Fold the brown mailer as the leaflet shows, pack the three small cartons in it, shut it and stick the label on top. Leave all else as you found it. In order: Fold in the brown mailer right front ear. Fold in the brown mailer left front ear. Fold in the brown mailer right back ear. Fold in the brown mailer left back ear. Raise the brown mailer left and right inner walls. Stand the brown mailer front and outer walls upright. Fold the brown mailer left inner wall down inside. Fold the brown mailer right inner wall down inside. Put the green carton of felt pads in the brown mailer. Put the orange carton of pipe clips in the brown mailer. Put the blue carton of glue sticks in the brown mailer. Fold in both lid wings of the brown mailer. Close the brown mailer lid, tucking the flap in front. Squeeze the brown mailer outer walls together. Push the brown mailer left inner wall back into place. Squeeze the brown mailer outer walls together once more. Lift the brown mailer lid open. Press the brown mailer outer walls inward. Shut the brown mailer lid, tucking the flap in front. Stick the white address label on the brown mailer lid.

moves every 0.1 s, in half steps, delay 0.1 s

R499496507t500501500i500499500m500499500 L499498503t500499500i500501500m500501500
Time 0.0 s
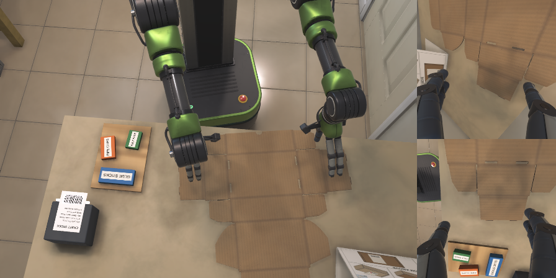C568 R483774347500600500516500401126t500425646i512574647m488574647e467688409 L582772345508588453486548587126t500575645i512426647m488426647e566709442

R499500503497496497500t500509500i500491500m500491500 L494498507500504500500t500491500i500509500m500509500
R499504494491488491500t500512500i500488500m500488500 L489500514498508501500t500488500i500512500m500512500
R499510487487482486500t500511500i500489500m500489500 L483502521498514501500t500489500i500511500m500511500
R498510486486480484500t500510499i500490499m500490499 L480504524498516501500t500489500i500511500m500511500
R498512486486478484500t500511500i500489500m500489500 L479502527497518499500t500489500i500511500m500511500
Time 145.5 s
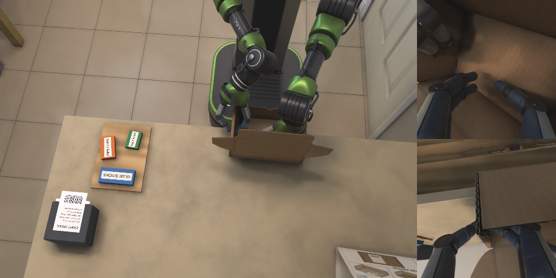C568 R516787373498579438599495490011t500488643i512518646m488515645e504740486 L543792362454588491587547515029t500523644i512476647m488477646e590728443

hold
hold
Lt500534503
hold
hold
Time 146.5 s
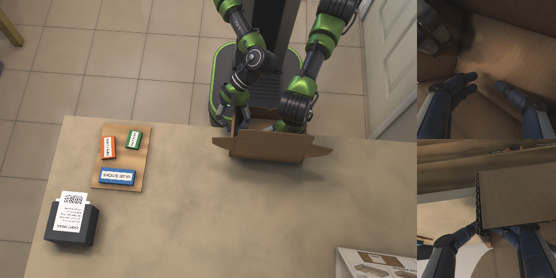C568 R516787373498579438599495490010t500488643i512516646m488514645e504740486 L543792362454588491587547515029t500523644i512476647m488477646e590728443

hold
hold
R492492501m500481490
R487492501 Lt500532504
R484492503500502500500
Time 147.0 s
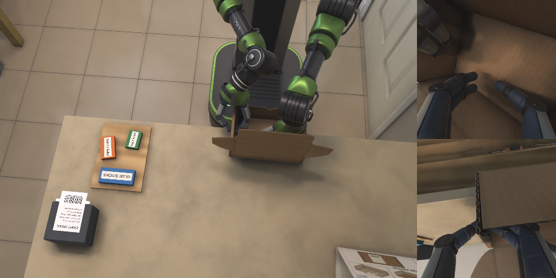C568 R516787373498579438599495490010t500488643i512516646m488514645e504740486 L543792362454588491587547515029t500523644i512476647m488477646e590728443

R481490502
Rt500509496
R487492501m500480490
R496494500499502503500
R500496500 Lt500535504
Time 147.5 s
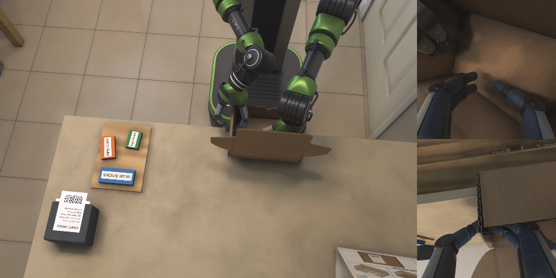C568 R514787373498579439599495490008t500490643i512516646m488514645e503740486 L543792363454588491587547515027t500520644i512476647m488477646e590728443

R502496499t500508497 Lt500536503
R500496500499500503500
Rt500512495i500483493m500478489
Lt500536503
Rt500513495 Lt500537503
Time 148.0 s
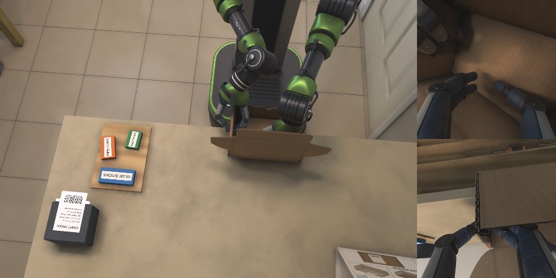C568 R514787373496579439599497489004t500489643i512511644m488511644e504740486 L543792363454588491587547515027t500521643i512476647m488477646e590728443

Rt500513495i500488495
L505522511
R499498498 L506504508
R500500500 L505478506
R500500500 L507448501
R500502500 L496422500499502507500
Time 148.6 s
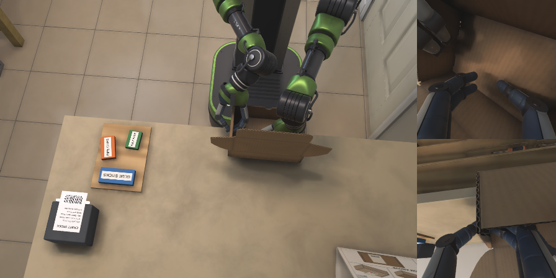C568 R514787373496579439599497489004t500489644i512510644m488510644e504740486 L542790363454588491587547515037t500531646i512476647m488477646e590728443

L474402496497504517500t500511500
L452398500495506528500t500479500
L432408505495510537500t500471499
L417430507494510540500t500474498
L405450508494510536500
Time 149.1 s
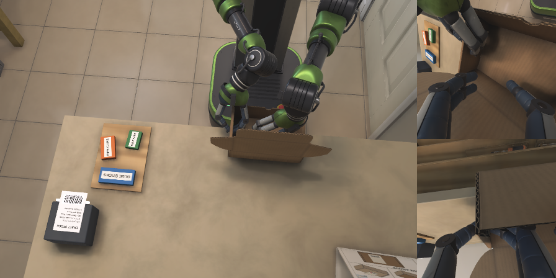C568 R515787373496579439599497489004t500489644i512510644m488510643e504740486 L536773362443581491581558512045t500538648i512476647m488477646e590728443

L404474511497506528500
L413496511497504517500
L427510509
L442516509
L459514506501500502500
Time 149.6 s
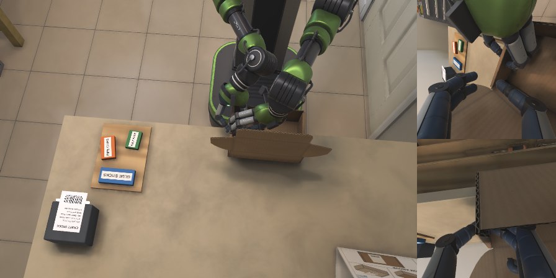C568 R515787373496579439599497489004t500489644i512510644m488510643e504740486 L517767364429570492569572507032t500525646i512476647m488477646e586727442

hold
hold
hold
hold
Rt500512495i500487494
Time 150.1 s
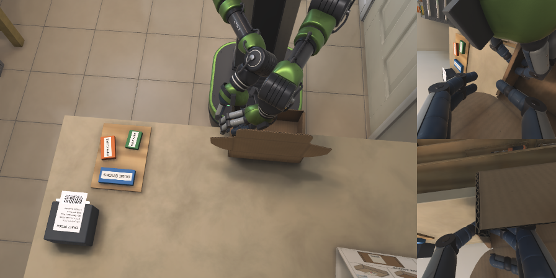C568 R515787373496579438599497489004t500489644i512510644m488510643e504740486 L512769364428569493569572507032t500525646i512476647m488477646e584726442

hold
L502498504
L502498505
hold
L500498504
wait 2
L501498502
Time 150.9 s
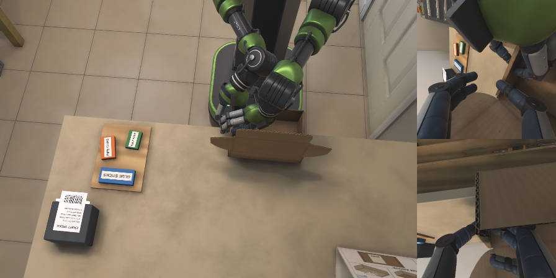C568 R515787373496579438599497489004t500489644i512510644m488510643e504740486 L512769365428569493569572507032t500525646i512476647m488477646e584726442

hold
Rt500509497i500490496m500485493 L497502499
Rt500507498i500492497m500487494 L492510497
Rt500505498i500494497m500489495 L491518495
Rt500505498i500495498m500490496 L492526497
Rt500504499i500496499m500491497 L497528497
Rt500504499m500492497 L498528501
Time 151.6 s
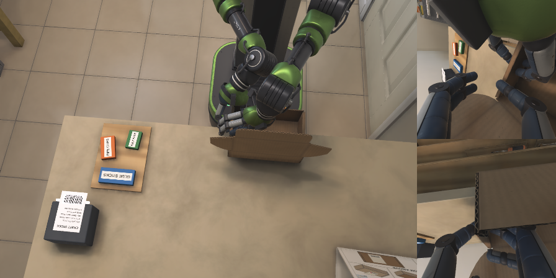C568 R515787373496579438599497489005t500488644i512510644m488510644e504740486 L511771364428569493569572507032t500525646i512476647m488477646e583725441

Rt500504499i500497499m500493498 L501526502
Rm500494498 L501528502t500506502
Ri500498499m500495498 L500524500t500510503
Rm500496498 L500520500t500514504
Rt500505498 L500504500t500517505
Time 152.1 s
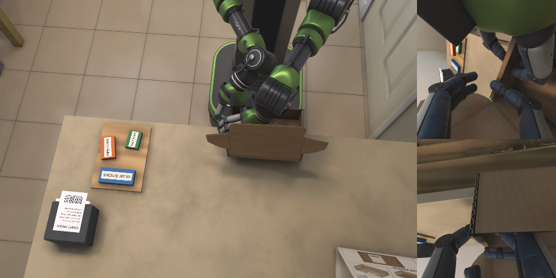C568 R514787373495579438599497489006t500486645i512510645m488509644e504740486 L511775364428569492569572507021t500514642i512476647m488477646e583725441

L500482500t500520505
Rt500506498i500496499m500495498 L500462500t500521505
L499450503500502500500t500519504
Rm500493498 L500456504t500513502
Rt500504499i500498499m500495498 L500468504t500499500
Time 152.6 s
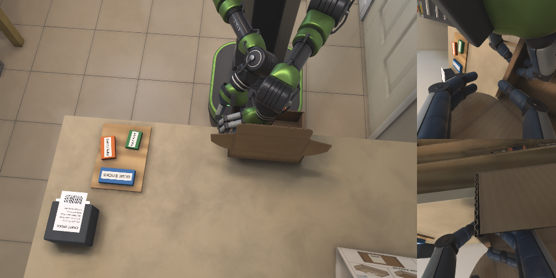C568 R515788373496579439599497489005t500487644i512510645m488510644e504740486 L511770364428569493569572507039t500532647i512476647m488477646e583725441

Ri500497499m500494498 Lt500491499
Rt500505499 Lt500489498
Rt500503499i500499499m500496499
Ri500498499
Rt500507497i500495498m500492497 L509498500
